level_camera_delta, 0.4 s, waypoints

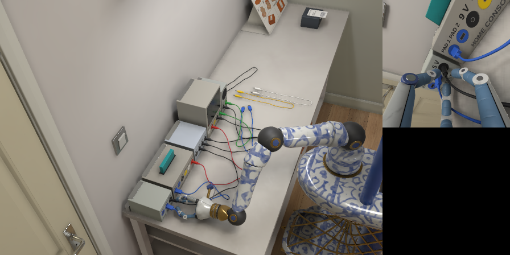R -156 1422 972, -90 18 41, 15 98 -8, 27, tips 0 -20 146, 17 10 146, -20 13 147. Base. Camera 2287, -6 71 70, 100 8 0

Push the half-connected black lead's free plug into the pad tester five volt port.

R501500500501500499484t500509500i493496500m508495500 B500500500
